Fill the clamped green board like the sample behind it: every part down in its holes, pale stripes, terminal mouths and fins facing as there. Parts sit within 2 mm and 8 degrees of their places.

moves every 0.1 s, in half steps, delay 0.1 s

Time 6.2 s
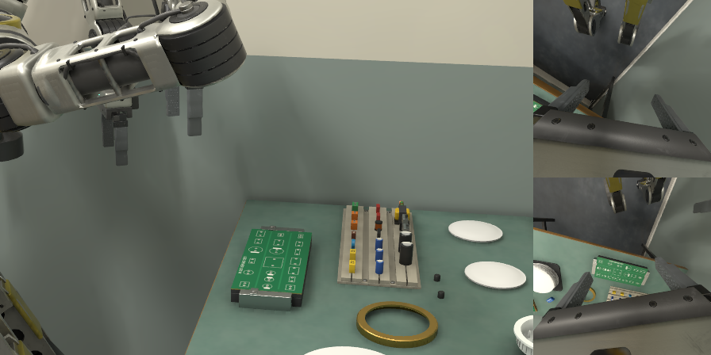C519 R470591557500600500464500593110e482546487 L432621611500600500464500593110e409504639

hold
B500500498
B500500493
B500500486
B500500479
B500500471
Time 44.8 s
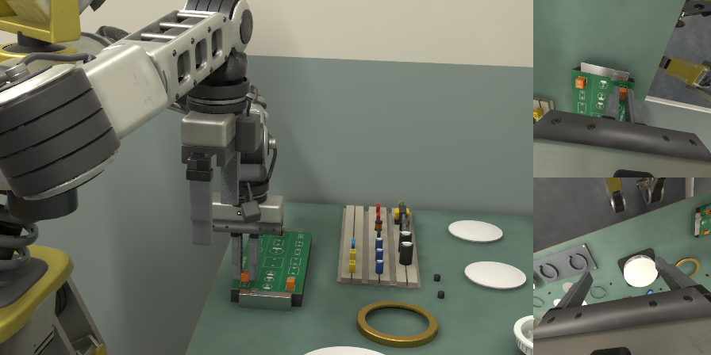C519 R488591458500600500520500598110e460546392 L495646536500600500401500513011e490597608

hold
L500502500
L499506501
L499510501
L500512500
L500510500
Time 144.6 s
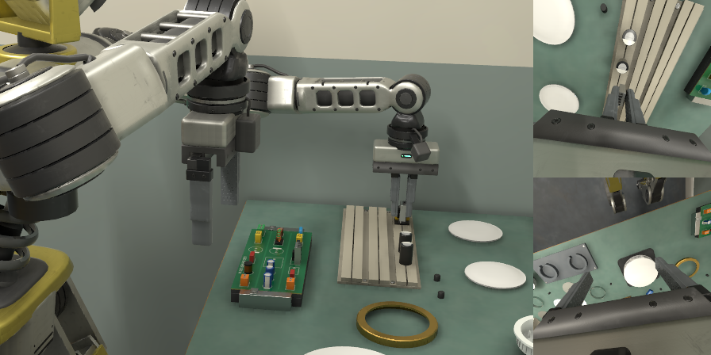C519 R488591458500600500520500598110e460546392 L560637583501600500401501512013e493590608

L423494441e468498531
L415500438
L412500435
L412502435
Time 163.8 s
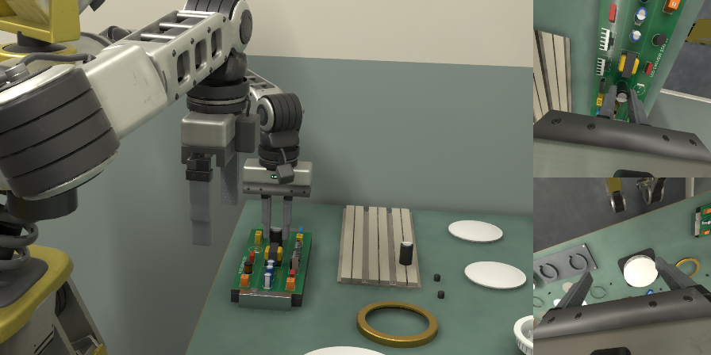C519 R488591458500600500520500598110e460546392 L508643568500600500401500512020e468580628

hold
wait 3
L503500500
L503502500
hold
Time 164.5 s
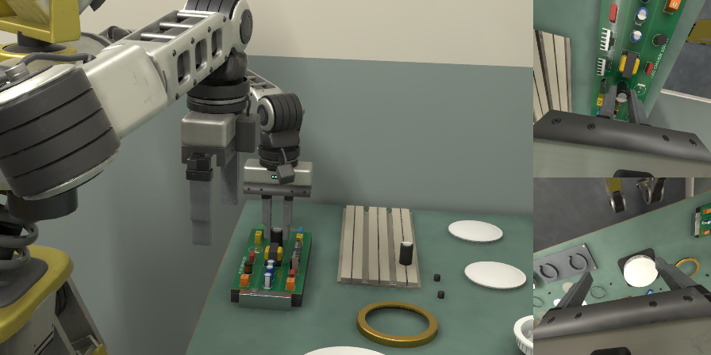C519 R488591458500600500520500598110e460546392 L508643568500600500401500512020e468580628

hold
L501502501
hold
L500504500
L500506500
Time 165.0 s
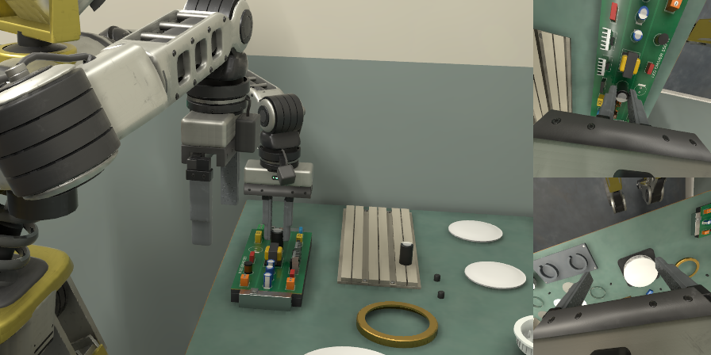C519 R488591458500600500520500598110e460546392 L508643568500600500401500512020e468580628

hold
L500502500
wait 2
L500502500500500500510
L500502500500500500505
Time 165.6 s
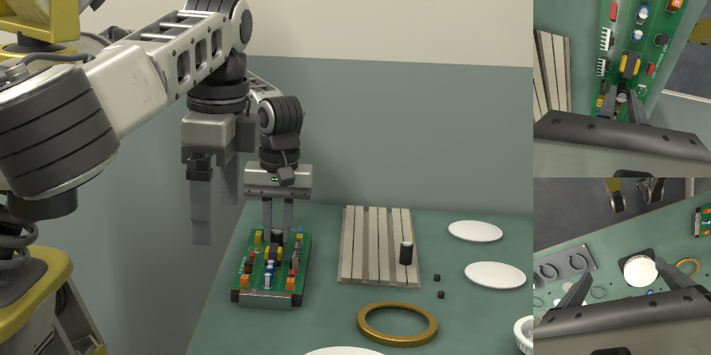C519 R488591458500600500520500598110e460546392 L508644568500600500401500512022e468580628

hold
hold
L500498500
L500488500
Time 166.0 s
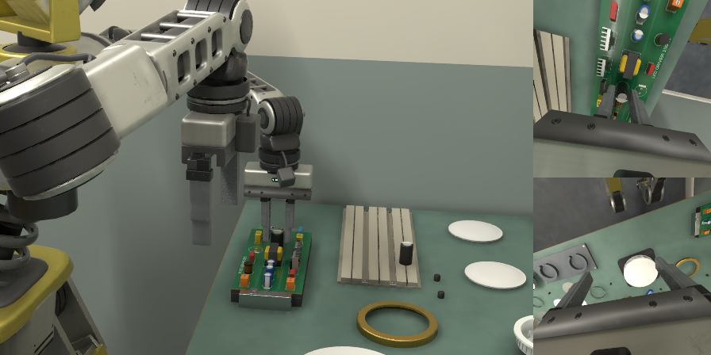C519 R488591458500600500520500598110e460546392 L508644568500600500401500512025e468580628

L500478500
L500470500
L503470500
L513480499
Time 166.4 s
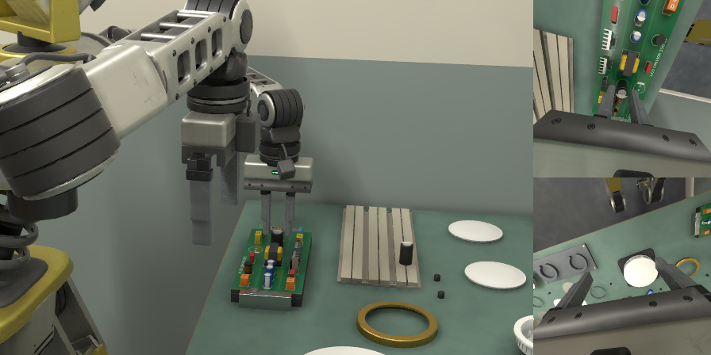C519 R488591458500600500520500598110e460546392 L508639568500600500401500512025e468579628

L528494498
L554500495
L578500494
L596500493
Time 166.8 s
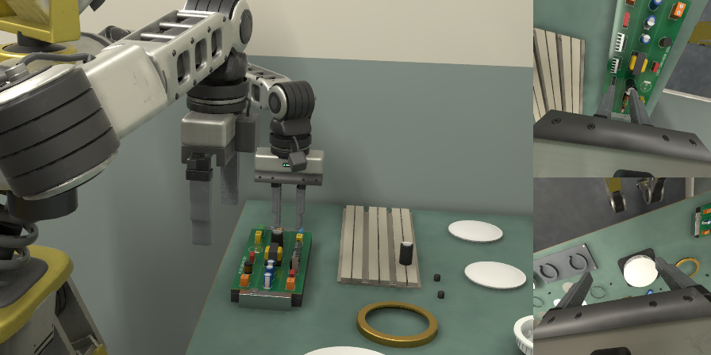C519 R488591458500600500520500598110e460546392 L516638567500600500401500512025e475585624

L605502493500500500508
L608500493
L608500493
L606500492
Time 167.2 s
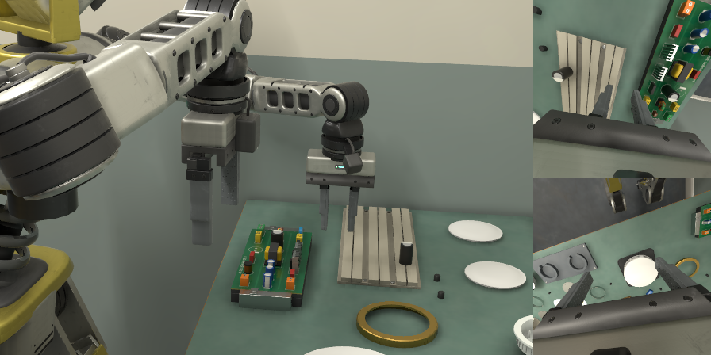C519 R488591458500600500520500598110e460546392 L539638566499600500401499512033e488593612

L602502493
L588508496
L568516496
L542518498
